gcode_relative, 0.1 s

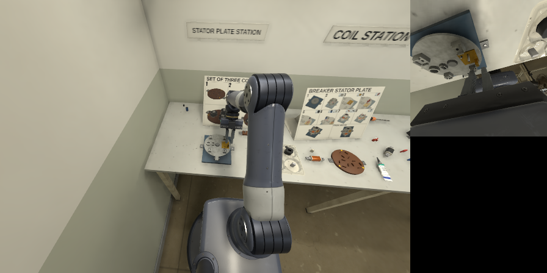R 454 74 930, -58 0 -81, 0 -100 0, 16. Base. Head 6 53. Camera 16 161 1531, 60 6 -80, 10 -100 0

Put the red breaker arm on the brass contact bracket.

G91 G1 X0.1 Y0.0 Z5.6
